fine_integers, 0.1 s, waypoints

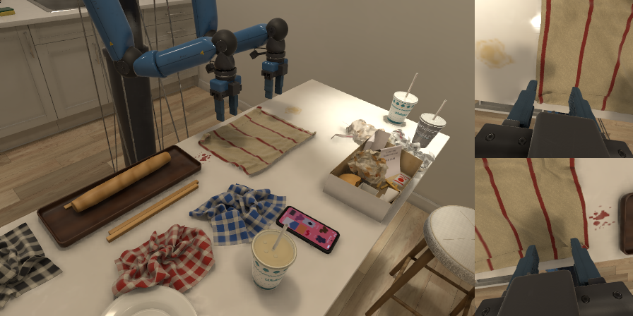R 461 4 1037, 14 0 -99, -1 -100 0, 50. L 465 254 1037, 15 -1 -99, -1 -100 1, 50. Base. Camera 1043 -650 1560, -49 61 -63, 73 67 9
46126,357,103744,-31325,94,-2214,4993,46481,25363,103703,31268,-113,2299,4971,0,0,0

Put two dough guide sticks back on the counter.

46078,350,103767,-31300,93,-2319,4993,46433,25456,103763,31286,-120,2342,4971,-2,-79,0
